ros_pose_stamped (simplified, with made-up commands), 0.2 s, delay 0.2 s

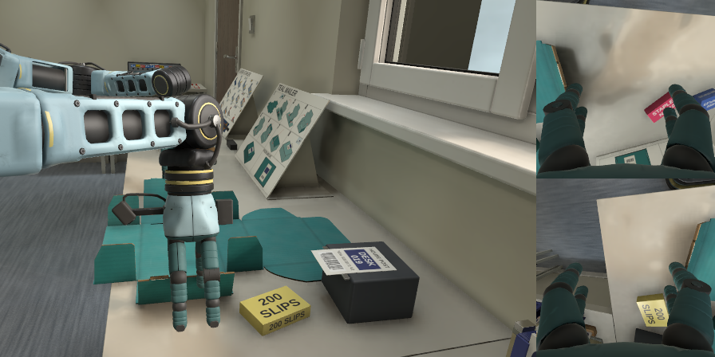R 480 -303 84, 1 -24 -97, -1 97 -24, 112, tips 19 -65 131, 19 65 131, -19 65 131, -19 -64 131. L 471 291 83, 0 24 -97, -2 97 24, 112, tips 19 64 131, 19 -65 132, -19 -65 131, -19 64 131. Base. Camera 447 -764 397, 24 92 -31, 97 -24 6
right_pose: {position: {x: 0.4803, y: -0.3027, z: 0.0836}, orientation: {x: -0.004, y: 0.993, z: -0.121, w: 0.003}}
right_gripper: {position: 0.1117}
right_thumb: {thumb_x: 0.0186, thumb_y: -0.0646, thumb_z: 0.1312}
right_index: {index_x: 0.0186, index_y: 0.0647, index_z: 0.1308}
right_middle: {middle_x: -0.0186, middle_y: 0.0650, middle_z: 0.1309}
right_ring: {ring_x: -0.0186, ring_y: -0.0641, ring_z: 0.1313}
left_pose: {position: {x: 0.4712, y: 0.2912, z: 0.0832}, orientation: {x: 0.009, y: -0.992, z: -0.122, w: 0.000}}
left_gripper: {position: 0.1117}
left_thumb: {thumb_x: 0.0186, thumb_y: 0.0644, thumb_z: 0.1309}
left_index: {index_x: 0.0186, index_y: -0.0649, index_z: 0.1316}
left_middle: {middle_x: -0.0186, middle_y: -0.0650, middle_z: 0.1315}
left_ring: {ring_x: -0.0186, ring_y: 0.0645, ring_z: 0.1313}
base: {forward: 0.0000, left: 0.0000, turn_left: 0.000}

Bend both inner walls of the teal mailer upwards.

right_pose: {position: {x: 0.4806, y: -0.2786, z: 0.0968}, orientation: {x: -0.008, y: 0.972, z: -0.235, w: 0.004}}
right_thumb: {thumb_x: 0.0186, thumb_y: -0.0648, thumb_z: 0.1311}
right_index: {index_x: 0.0186, index_y: 0.0673, index_z: 0.1300}
right_middle: {middle_x: -0.0186, middle_y: 0.0680, middle_z: 0.1295}
right_ring: {ring_x: -0.0186, ring_y: -0.0644, ring_z: 0.1312}
left_pose: {position: {x: 0.4716, y: 0.2645, z: 0.0962}, orientation: {x: 0.009, y: -0.972, z: -0.236, w: 0.005}}
left_thumb: {thumb_x: 0.0186, thumb_y: 0.0647, thumb_z: 0.1309}
left_index: {index_x: 0.0186, index_y: -0.0679, index_z: 0.1295}
left_middle: {middle_x: -0.0186, middle_y: -0.0671, middle_z: 0.1306}
base: {forward: -0.0002, left: -0.0001, turn_left: 0.000}
